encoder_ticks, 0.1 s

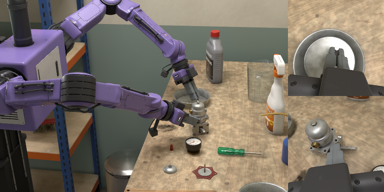R joints 106 16 54 93 19 25 -93, 614 72 64, 63 57 -53, 67 -74 1, 0. L joints 133 53 22 99 -54 -33 2, 589 329 35, 44 -23 -87, -47 -88 0, 7. Torso joints 764. Camera 789 -1416 878, -21 88 -43, 98 21 -4
3252,2234,2664,3111,2261,2336,994,0,3559,2648,2298,3171,1428,1677,2066,7,764

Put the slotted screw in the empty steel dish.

3249,2225,2655,3101,2275,2327,992,0,3546,2641,2296,3166,1423,1694,2069,22,763
